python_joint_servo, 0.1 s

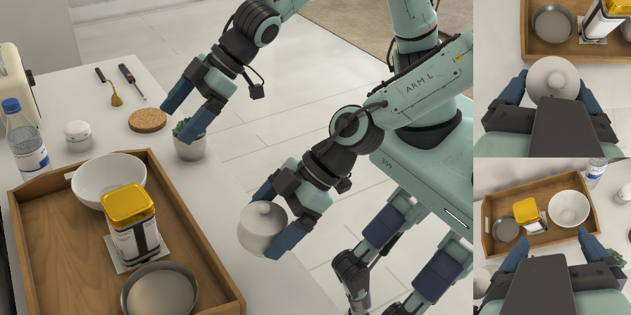R joints -48 20 -49 97 -22 17 21, 527 -200 211, 71 -5 -71, -7 -100 0, 94. L joints -39 27 -20 108 -77 17 76, 475 24 108, 63 -11 -77, -17 -98 0, 88. Torso joints 277. Camera 740 427 655, -37 -68 -63, -88 47 0
right.servo_j([-0.838, 0.348, -0.854, 1.691, -0.392, 0.303, 0.360])
right.gripper.move(0.094)
left.servo_j([-0.687, 0.479, -0.342, 1.886, -1.343, 0.294, 1.323])
left.gripper.move(0.088)
torso.move(0.277)

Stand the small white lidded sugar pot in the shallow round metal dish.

right.servo_j([-0.837, 0.348, -0.853, 1.691, -0.391, 0.303, 0.359])
left.servo_j([-0.677, 0.459, -0.319, 1.880, -1.291, 0.315, 1.262])
left.gripper.move(0.077)
